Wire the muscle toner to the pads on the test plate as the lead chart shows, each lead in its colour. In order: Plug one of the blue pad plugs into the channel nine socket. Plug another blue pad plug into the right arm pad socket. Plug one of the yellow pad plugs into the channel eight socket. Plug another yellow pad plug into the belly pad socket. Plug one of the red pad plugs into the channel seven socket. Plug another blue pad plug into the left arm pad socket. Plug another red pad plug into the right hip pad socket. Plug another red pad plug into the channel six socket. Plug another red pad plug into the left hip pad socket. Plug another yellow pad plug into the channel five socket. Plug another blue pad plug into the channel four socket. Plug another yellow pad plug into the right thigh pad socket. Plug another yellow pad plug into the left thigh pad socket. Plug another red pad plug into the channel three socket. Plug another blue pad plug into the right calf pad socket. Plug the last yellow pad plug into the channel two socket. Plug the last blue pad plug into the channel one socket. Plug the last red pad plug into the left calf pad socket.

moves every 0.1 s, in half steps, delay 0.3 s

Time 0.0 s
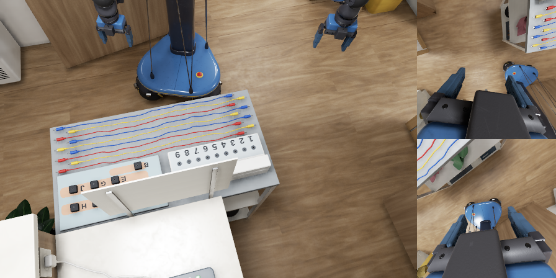C566 R422758468500600500401500512094e416724543 L623733449500600500401500512094e571690508

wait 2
B503498502
B507497505
B511495507
B513494508
B516492510
B519491512
B522489514
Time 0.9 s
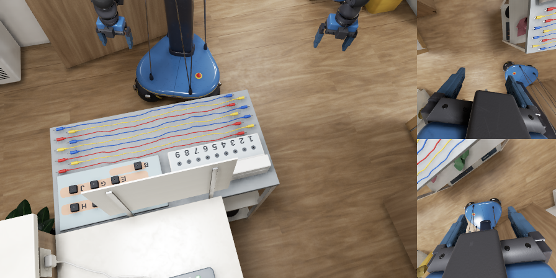C566 R422758464500600500401500511094e415724540 L623733449500600500401500510094e571690507

B524488515
B526487517
B528487519
L499500498 B530486520
B532485520
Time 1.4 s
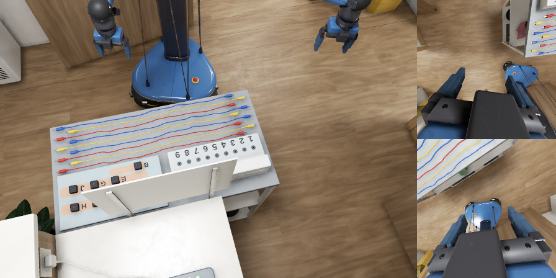C566 R422758450500600500400500505094e411724527 L623733446500600500400500505094e568690502

B533484521
B534484521
B535484522
B535484523
B535484523
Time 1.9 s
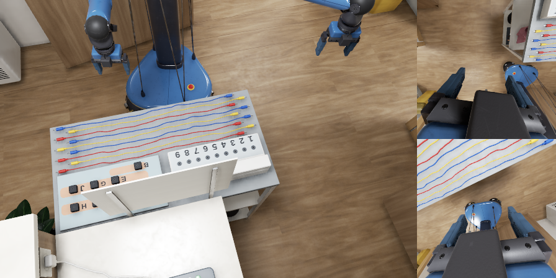C566 R423758430500600500400500498094e406724507 L625733442500600500400500497094e565690493

B535484522
B534484521
B533484521
B532485521
B530485520
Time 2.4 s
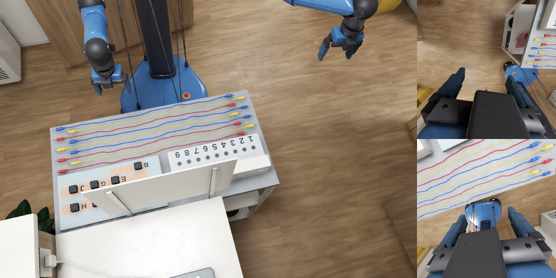C566 R426758410500600500401500490094e403724483 L626733438500600500401500489094e562690483

R501498502 B528486518
B527487517
B525489515
B521490514
B518491512
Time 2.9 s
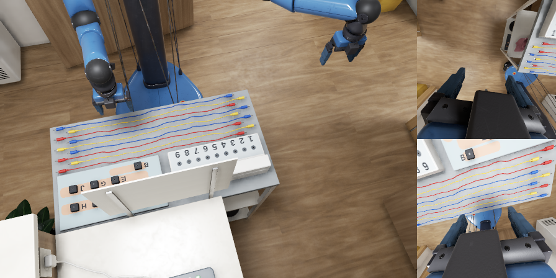C566 R431758389500600500402500481094e402724462 L627733433500600500402500481094e560690475

B516492511
B514494508
B510495506
B507496504
B503498503
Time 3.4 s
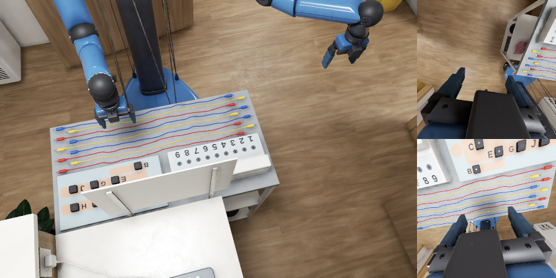C566 R434758378500600500403500477094e402724447 L629733431500600500403500476094e559690469

hold
hold
hold
hold
hold
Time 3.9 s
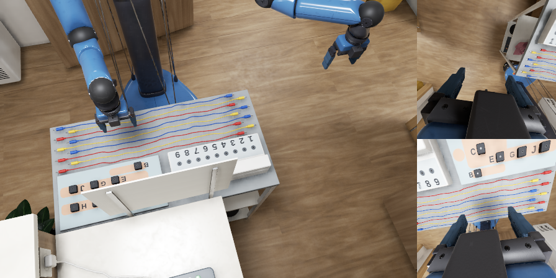C566 R435759375500600500403500475094e402724443 L629733431500600500403500475094e559690467

hold
R500504500 L500502500
R500512500e500514500 L501512502e500514500
R501526502e500528500 L499526502e500530500
R501538502e500538500 L498540501e500538500
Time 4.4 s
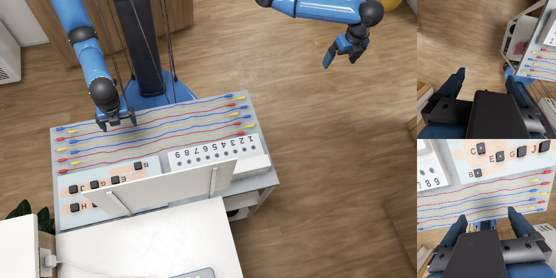C566 R435759375500600500403500475094e402724444 L629733431500600500403500475094e559690467

R500548500e499540502 L499548498e500540500
R499548498e499542502 L500548500e500542500
R499542498e500540500 L500542500e500540500
R498538501e500540500 L500538500e500540500
R499540502e500540500 L500538500e500540500
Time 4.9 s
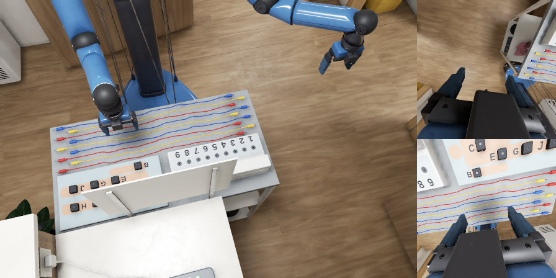C566 R435769375500600500403500475094e402732444 L629744431500600500403500475094e559697467

R501540502e500540500 L501538502e500540500
R500538500e500540500 L501540502e500540500
R500538500e500540500 L500538500e500540500
R500538500e500540500 L500538500e500540500
R500536500e500540500 L500536500e500540500
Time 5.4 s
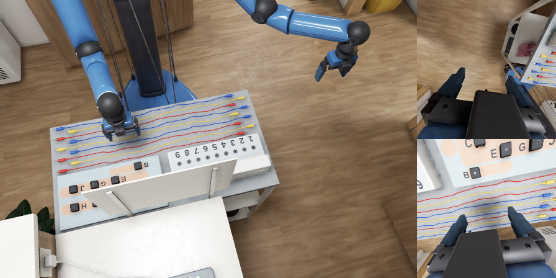C566 R435780375500600500403500475094e402743444 L629755431500600500403500475094e559709467

R500528500e501540498 L498530501e502538499
R500516500e501528498 L498516501e502526499
L500504500
hold
hold
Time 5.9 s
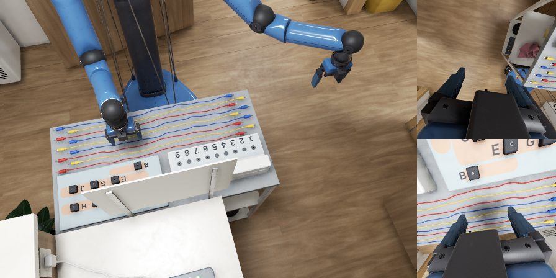C566 R435790375500600500403500475094e402754444 L629765431500600500403500475094e559720467

hold
hold
R498492486497494503460 L507474479500506494460
R498482469491486506460 L514446459500510485460
R495474458488480509460 L514426444501514479460
R494474454489478511500 L510420437500516477500
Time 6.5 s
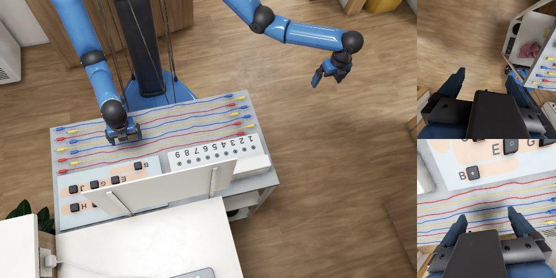C566 R435790375500600500403500475094e402755443 L629765431500600500403500475094e559721467

R492474456489476513460 L505416432500518477460
R492476461490476515460 L498420432502518477460
R489478466490476515471 L491422430502518477467
R488480470492476517500 L483426428502520477500
R485486475495478518500 L471432425504522476500
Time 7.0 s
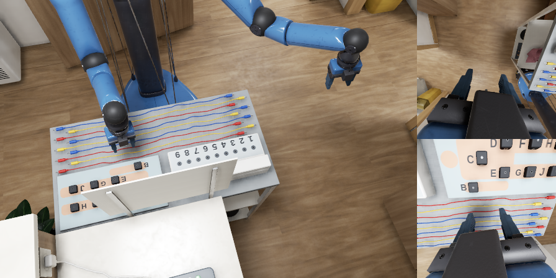C566 R434784365493599491409490461057e405752438 L632748418516599499402516487061e558714458

R484490477496478518500 L461440424506522476500
R482492480499478519500 L449454425508522477500
R479496483499478521500 L437470426508524477500
R478500489501478520500 L426492433511526480500
R479502493501480520500 L420512443516524481500
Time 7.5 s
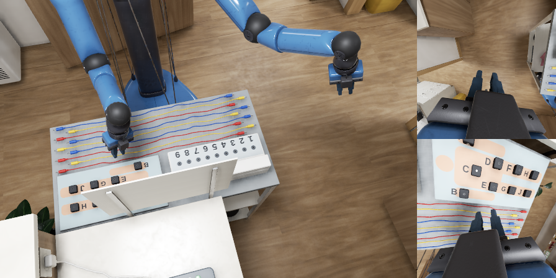C566 R431779357480596481423473442021e408750434 L627727397538593497408538507021e551710445

R478504496503480520500 L417532454519522485500
R477506500506480521500 L418546466519522487500
R476510502506480521500 L420556478520520488500
R476512504508480521500 L420564488520518490500
R475514507510482520500 L425570499521518492500
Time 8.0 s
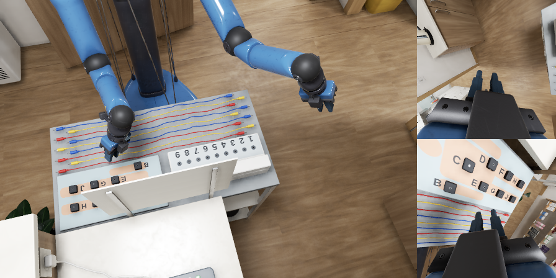C566 R425779353466591476445460427021e409749434 L605725378555583497422553535021e535717437

R475514509510482520500 L429574507521518494500
R474516511510482522500 L431576514521516494500
R473518514512484522500 L433576522521514494500
R473520516512484520500 L436578530523514494500
R474520517512484520500 L439578535523516494500
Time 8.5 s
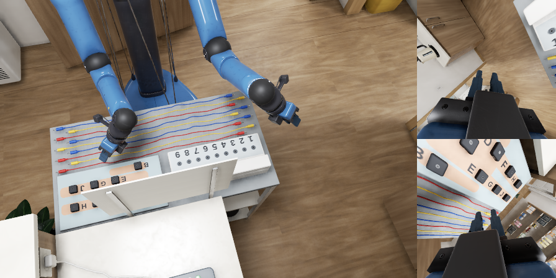C566 R418782354454585476466458416021e408751437 L586742375562579501435551556021e518732440

R472522520514484521500 L443576542523514494500
R472522520516484521500 L445574548524514496500
R471522522516484521500 L448574553524514496500
R471522524515484519500 L452572559524514496500
R472522526515486519500 L455568564523514494500
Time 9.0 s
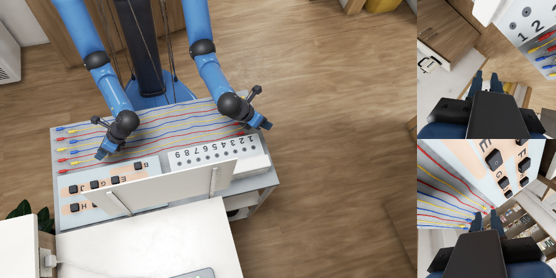C566 R410788358440576477491465407021e406753441 L566765384568573509449539577021e505746452

R470524529516486521500 L456566568523512494500
R470524529518486520500 L460564573526512495500
R470524529517486518500 L463560578526514495500
R470522529517488518500 L467556579523514494500
R472520528515488517500 L472550580523512494500
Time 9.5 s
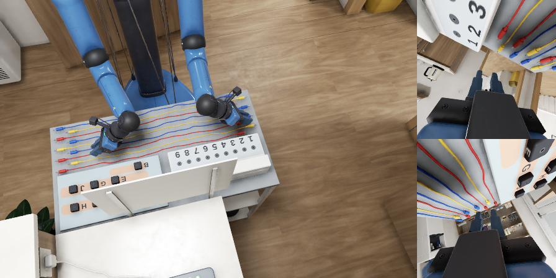C566 R402795365429567478511480403021e403756447 L553785400573566515462522590021e497756470

R479516522512490513500 L479538568519510495500
R486510516509494510500 L486526547514506496500
L494514524508502500500
R498502501
L500500500500500500500
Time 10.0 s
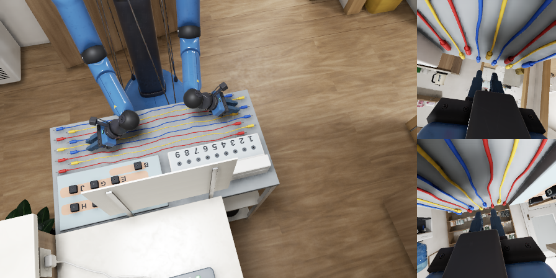C566 R394801373422559479524497403021e400759453 L544799421579558519474503597021e492762489

hold
hold
hold
hold
R465508493502500499500 L516508504
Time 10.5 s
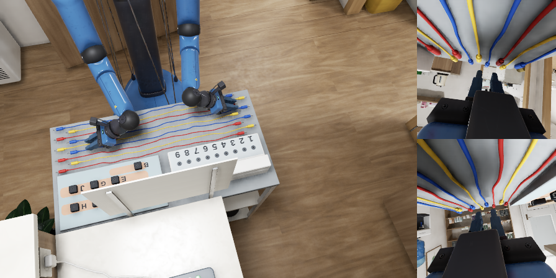C566 R394801373421557479525500403021e400759454 L544801424579557520475500597021e492762492

R433518483 L529518509
R433526483 L538526510
R449530489 L540530512
R465526493 L534526510
R478518496500500500479 L523518508500500500479
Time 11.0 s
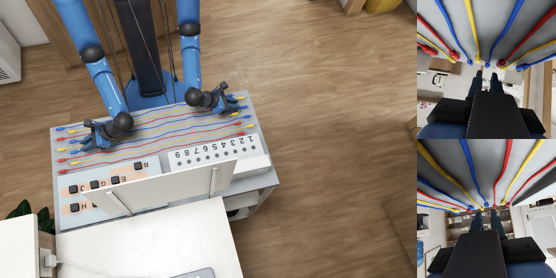C566 R386803372421558480525501403021e397759454 L547803425579557520475500597021e492762492

R489510497 L514512505
R496508499 L504508501
hold
hold
hold
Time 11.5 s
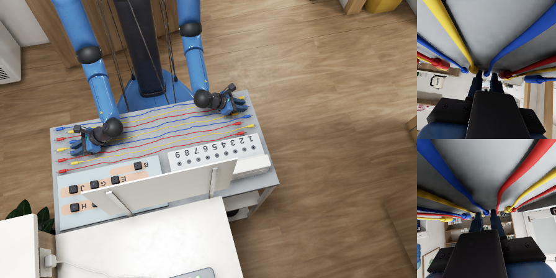C566 R377809369421558480525501403021e395759454 L555809427579557520475500597019e493762493

hold
hold
R507482502500502492500 L492478494496498507500
R516460500499506482500 L483452482489496513500
R525448493497508474500 L477438467482496519500
R530448490498508469500 L472438456480494524500
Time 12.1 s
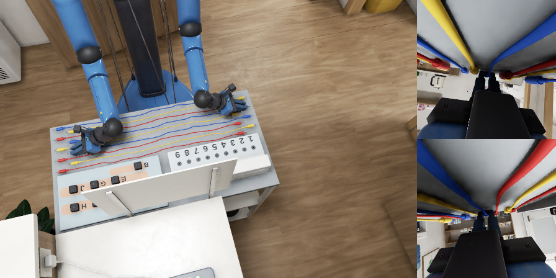C566 R377809369421557480525500403011e395759454 L555809427580557520475500597012e493762492

R538454486497510468500 L469446446478494527500
R541460483497510468500 L467454440479494529500
R544466480497510468500 L463462440479492529500
R547472481499510467500 L461468440479492529500
R549476483497508466500 L457472441481492528500
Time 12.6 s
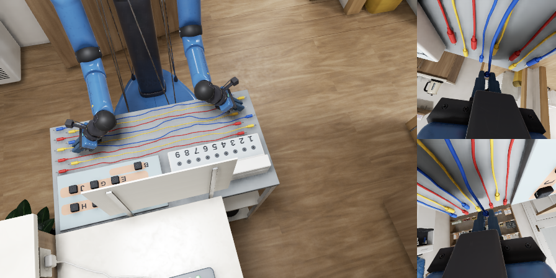C566 R385797367436575483517493402011e395759452 L548795418566574513470511595012e494761488

R549480483497508466500 L455474442481492528500
R548482485499510467500 L451478443481492528500
R550484486499510467500 L450480445479494530500
R551486488497508466500 L448482446481494530500
R551486488497508466500 L449484448481492530500
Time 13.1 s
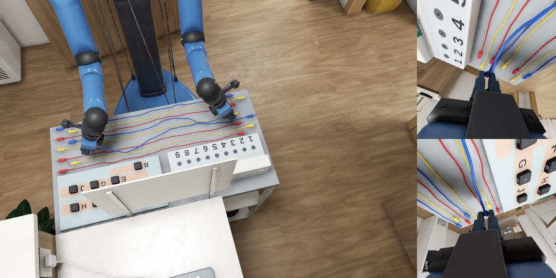C566 R398790362462591486505487401011e397756444 L537786401543590501459519589012e497758475

R551488488499508465500 L447486450481492530500
R549490491499508465500 L447490450484494531500
R550492493499508465500 L445492449484494531500
R552494492499508467500 L445492451484492533500
R552496492499508467500 L443494451484494533500
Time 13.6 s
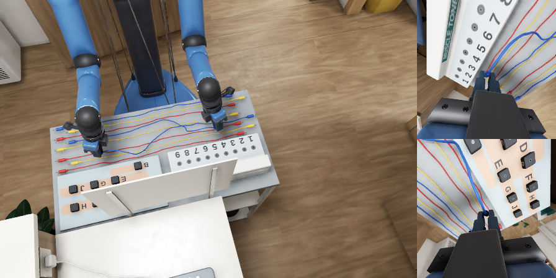C566 R412786359492599487492486401011e397754439 L522781386517597486447521582012e498755466

R552498492501506465500 L444498453486494533500
R552500494501506465500 L444502453486494533500
R550504495499506465500 L443504451486494533500
R548510495501506465500 L442508453487496535500
R546516494501506467500 L444514455488496532500
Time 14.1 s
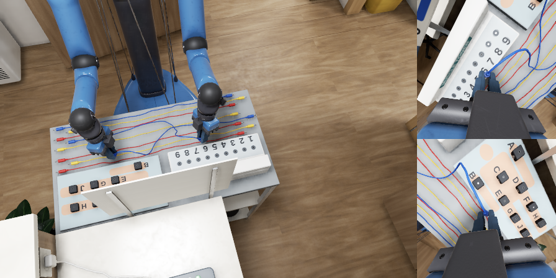C566 R426785356523596486481491402011e395754438 L507779372488595472436514575012e499752461

R540522495500504471500 L452522459490496525500
R532526497500502477500 L458528468493498521500
R518526499 L474526480
R510522499 L488522493
R505514503 L496516499
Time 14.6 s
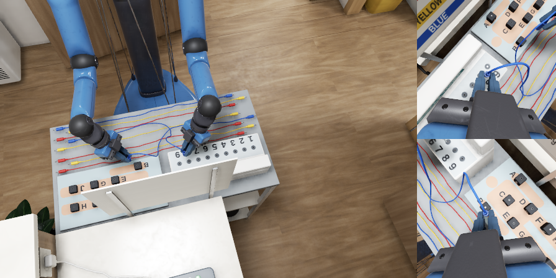C566 R440788355551585485474499403011e394755440 L491783359463584461430502572012e499751458

R502508501500500500500 L498510501
L500504500
R500500500
hold
hold
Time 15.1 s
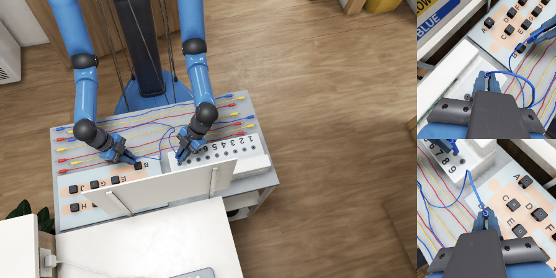C566 R443793355555582485473500404011e394755441 L487788356459582460430500571012e498751458

hold
hold
hold
hold
hold
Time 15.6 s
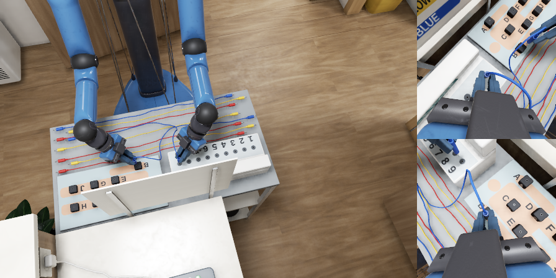C566 R443793355555582485473500404011e394755441 L487788356459582460430500571012e498751458

R502508501499500496500 L501510502499500502500
R507516502 L501518502
R505516503 L501518502499500502500
R502512501 L500512500
R500514500 L500514500
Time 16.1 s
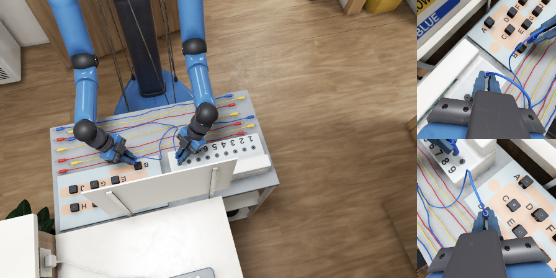C566 R443794355556582485474500404011e394756441 L487789356459582460430500571012e499751458

R498518501 L500518500
R498522501 L501522502501500498500
R499528502501500502500 L501528504503500497500
R497528503503500505500 L502530506505500497500
R497530505 L502532506508500498500
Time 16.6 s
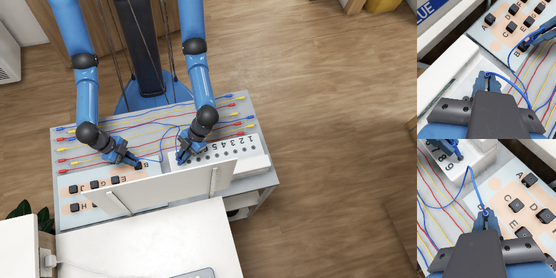C566 R444798355556581485474500404011e394756442 L487793356458581459430500571012e499751459

R499530504 L502532506
hold
hold
hold
R499514502503500503500 L499514502504500499500
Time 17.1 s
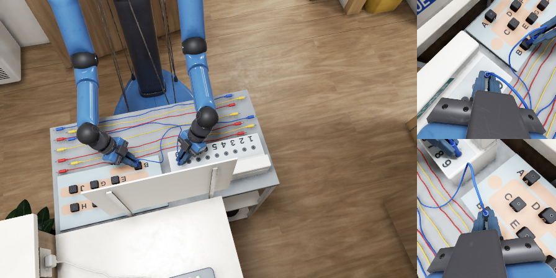C566 R444801355557581484473499404011e394756442 L488796356458581458430500571012e499751458

R499504502500500500510 L499504502502500499510
L498502501
hold
L499502502500500500500
R500500500
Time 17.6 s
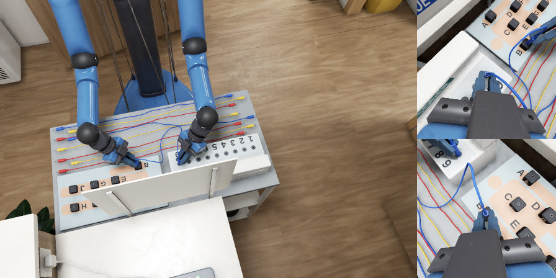C566 R444801355557580483473499404011e393756443 L488796356458580458430500571012e499752459

hold
R498494501 L502494501
R481472505 L516472514
R461450510499500502500 L530450527501502498500
R456448514496496516500 L534446534504504484500
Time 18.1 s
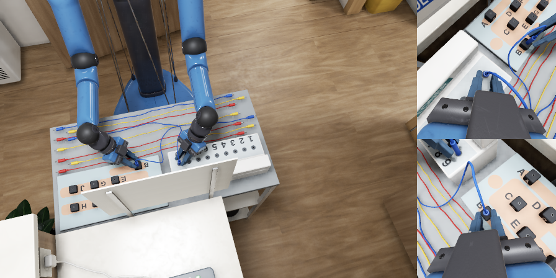C566 R444801355557581484473499404021e394756443 L487796356458581458430500571022e498752460

R457456516496492530500 L534454534509508473500
R456464514495490536500 L538464533514510467500
R454470512495490536500 L544472532513510465500
R450478514497490536500 L547480535513510465500
R446482516497490536500 L550486538515510465500
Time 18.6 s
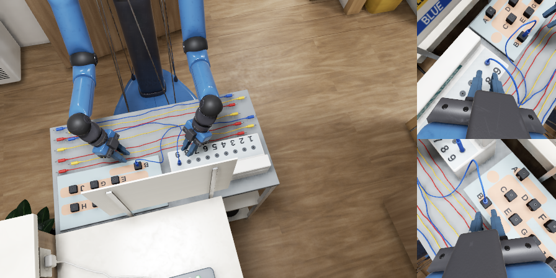C566 R434790358548586483476494403021e392757444 L495785363466586462432505573022e499753462

R445486517498490538500 L550492538518510466500
R443490519500490537500 L552496538516510467500
R443494518500490537500 L552500538516510467500
R443498518498490538500 L552504538518508466500
R443502518500490537500 L553506535518508466500
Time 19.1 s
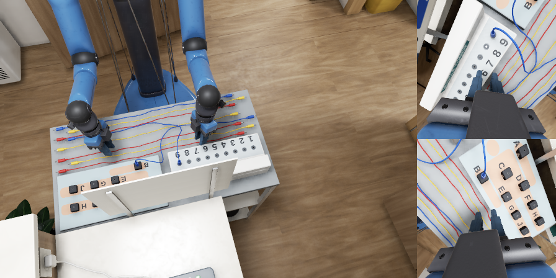C566 R420784362517597482490484402021e394757444 L508780373493597477443515581022e499752460

R443502518500490537500 L553506535518510466500
R443504518500492539500 L552510538520510466500
R443506518500492539500 L552512538520508468500
R445508517502492537500 L551514536518508468500
R445512517502494537500 L551518536518506468500
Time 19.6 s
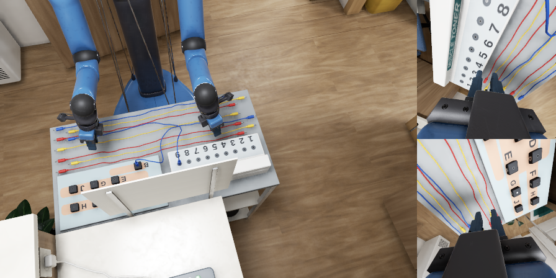C566 R404783366485597481505482402021e394758448 L523781383522597491456518588022e498753462

R445516517502494537500 L551522534520506468500
R445522517502494537500 L549524535520506468500
R448526516502494539500 L546530533520506468500
R452532515502496539500 L543536530520506468500
R460542513502496537500 L538544525520506468500
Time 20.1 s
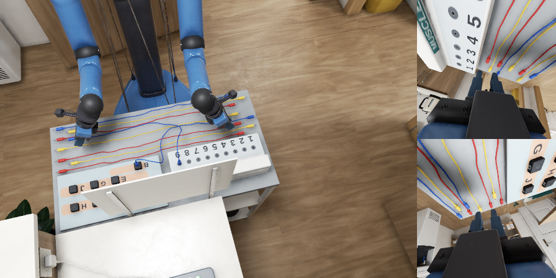C566 R390786371456588480517486402021e393760455 L536784392548588505466514593022e496755466

R470548510501496535500 L530548519519504470500
R483542505501498529500 L515544510515504477500
R492530502501500520500 L505532505510502483500
R498516501501500510500 L502516501506500490500
hold
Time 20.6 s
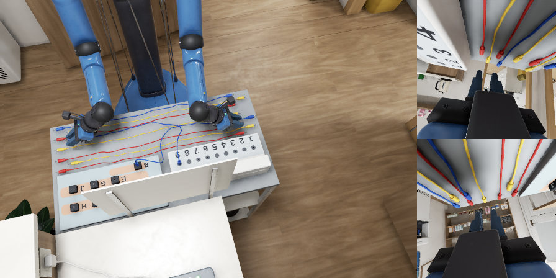C566 R377795375429567479524496403021e392761462 L548795400572567517474504596022e495756469

hold
L499500502
hold
L500500500
hold
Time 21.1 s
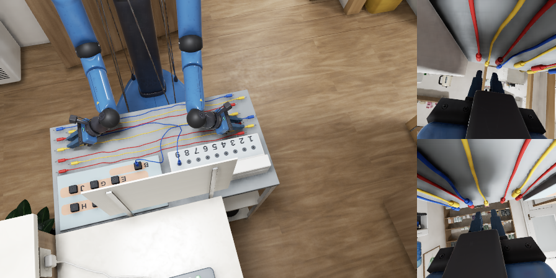C566 R375801375421557480525500403021e392761461 L549801401579557521475500597022e495756468

hold
R482510496 L516510504
R467520492 L533520508
R458528491 L542528509
R458530489 L542530509498502501500
R466526490 L536526509
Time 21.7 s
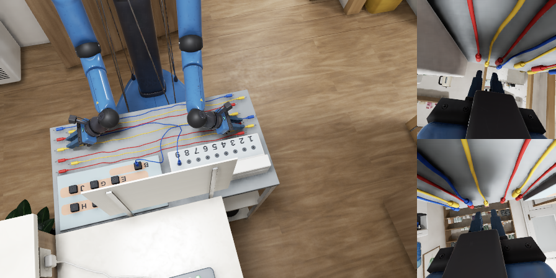C566 R374802375421557480525500403021e392761461 L550802402579557521475500597022e495756468

R478518494498500501478 L522520506500500500478
R487510499 L511512503
R496504499
R500502500 L502502501
hold
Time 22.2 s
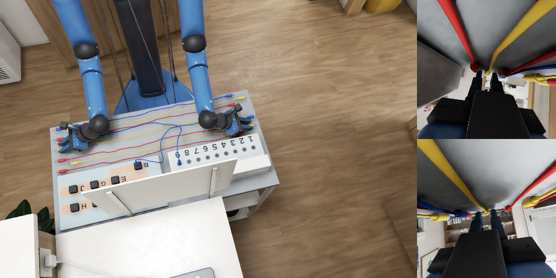C566 R364809372421557480525500403021e391761460 L560809404579557520475500597022e498756468

hold
L500502500
hold
hold
R511476495499502490500 L494474502494498508500
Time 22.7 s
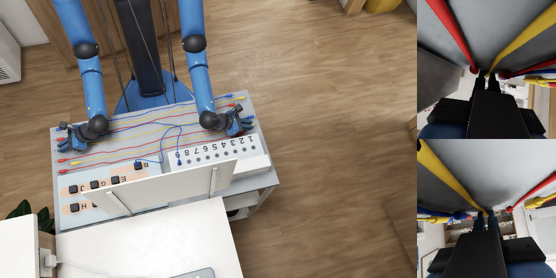C566 R363809372420557479525500403011e391761460 L561809404579557520475500597012e498755468

R525450491499504480500 L485448500488494516500
R537442482499506471500 L479434493483492521500
R544446472497508466500 L473432484480490526500
R550454462496508464500 L467438471479488529500
R555462458498508463500 L464446460479490529500
R557470458498508463500 L459458455479490529500
